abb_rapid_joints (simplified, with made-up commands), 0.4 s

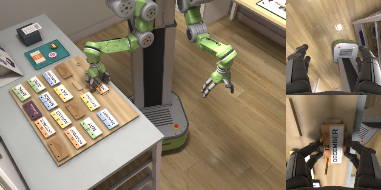R joints 67 -59 54 112 129 136 -56, 150 -364 34, 0 0 -100, -45 89 0, 61, tips 18 -38 146, 18 38 147, -18 38 147, -18 -38 146. L joints 7 -42 82 74 63 -152 146, 394 235 98, 0 0 -100, 0 -100 0, 126, tips 18 74 147, 18 -74 147, -18 -74 147, -18 74 147. Torso joints 702. Base. Camera 1338 -324 1285, -64 11 -76, 20 98 -2
T_ROB_R: MoveAbsJ [67.3,-58.7,53.8,112.1,128.5,136.4,-55.6], v10, fine, tool0;
T_ROB_R: g_MoveTo 60.6;
T_ROB_R: Set_thumb [18.4,-38.2,146.4];
T_ROB_R: Set_index [18.4,38.3,146.6];
T_ROB_R: Set_middle [-18.4,38.1,146.5];
T_ROB_R: Set_ring [-18.4,-38.3,146.5];
T_ROB_L: MoveAbsJ [6.8,-42.2,82.2,74.2,63.2,-151.7,146.3], v10, fine, tool0;
T_ROB_L: g_MoveTo 126.1;
T_ROB_L: Set_thumb [18.4,74.0,146.6];
T_ROB_L: Set_index [18.4,-74.1,146.5];
T_ROB_L: Set_middle [-18.4,-74.1,146.5];
T_ROB_L: Set_ring [-18.4,74.1,146.5];
Set_torso [701.8];
Set_base [0.0,0.0,0.0];

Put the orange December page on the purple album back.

T_ROB_R: MoveAbsJ [67.3,-58.7,53.6,112.2,128.6,136.3,-55.5], v10, fine, tool0;
T_ROB_R: g_MoveTo 68.0;
T_ROB_R: Set_thumb [18.4,-41.8,146.4];
T_ROB_R: Set_index [18.4,42.0,146.6];
T_ROB_R: Set_middle [-18.4,42.0,146.5];
T_ROB_R: Set_ring [-18.4,-42.0,146.5];
Set_base [0.1,0.1,0.0];
